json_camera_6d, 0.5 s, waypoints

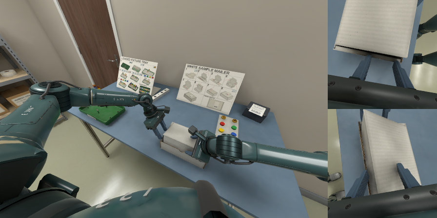R 124 167 506, -29 27 92, 42 -82 38, 65. L -7 128 585, 39 82 42, -47 57 -67, 50. Base. Head 18 40. Camera 556, 0 -77 -64
{"right": {"position": [0.124, 0.167, 0.506], "rotation": [-0.858, -0.498, -0.123, 0.425, -0.824, 0.375], "gripper": 0.065}, "left": {"position": [-0.007, 0.128, 0.585], "rotation": [0.792, -0.068, -0.607, -0.469, 0.570, -0.675], "gripper": 0.050}, "base": [0.000, 0.000, 0.000], "head": [0.313, 0.701]}

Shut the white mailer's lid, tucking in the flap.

{"right": {"position": [0.125, 0.168, 0.502], "rotation": [-0.782, -0.623, -0.031, 0.466, -0.616, 0.635], "gripper": 0.070}, "left": {"position": [-0.007, 0.138, 0.593], "rotation": [0.799, -0.053, -0.598, -0.468, 0.571, -0.675], "gripper": 0.050}, "base": [0.000, 0.000, 0.000], "head": [0.313, 0.701]}
